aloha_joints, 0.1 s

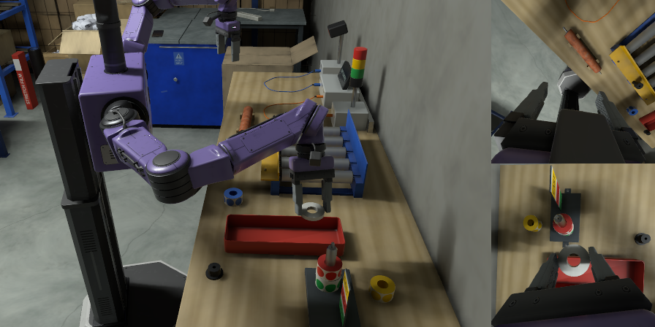R joints 103 73 88 94 -55 -137 -20, 494 -507 1021, -2 -38 -92, -100 4 0, 58. L joints 160 53 44 107 -11 -118 100, 425 273 1151, 0 0 -100, 35 -94 0, 94. Torso joints 719. Base. Camera 180 -1274 1649, 17 83 -53, 98 -20 0
[2.793, 0.927, 0.771, 1.865, -0.199, -2.063, 1.743, 1.00, 1.789, 1.281, 1.530, 1.634, -0.966, -2.395, -0.355, 0.61, 0.719, 0.000, 0.000, 0.000]

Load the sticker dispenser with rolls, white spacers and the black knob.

[2.793, 0.927, 0.771, 1.865, -0.199, -2.064, 1.743, 1.00, 1.739, 1.272, 1.569, 1.388, -1.158, -2.235, -0.694, 0.51, 0.719, 0.000, 0.000, 0.000]
